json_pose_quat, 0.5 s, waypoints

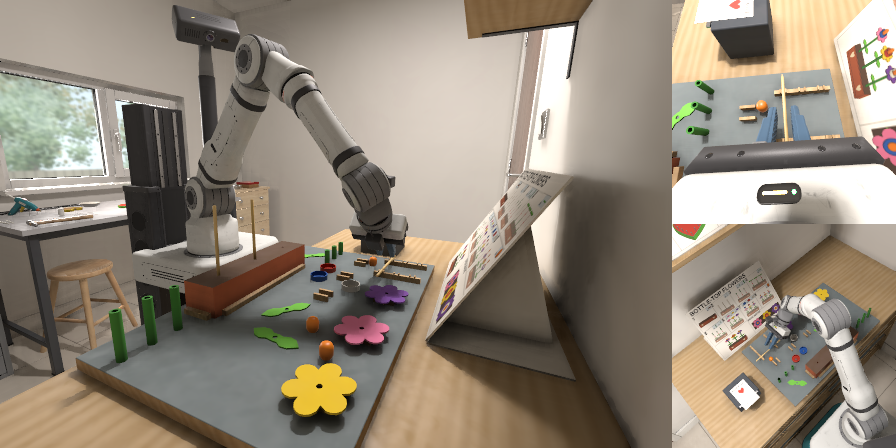R 581 12 72, 2 70 -71, 100 -2 0, 19. Camera 748 -665 281, -39 90 -21, 91 40 2
{"arm": {"position": [0.581, 0.012, 0.072], "rotation": [0.265, -0.661, -0.647, -0.272], "gripper": 0.019}}

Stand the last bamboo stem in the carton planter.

{"arm": {"position": [0.581, 0.012, 0.040], "rotation": [0.268, -0.660, -0.646, -0.274]}}
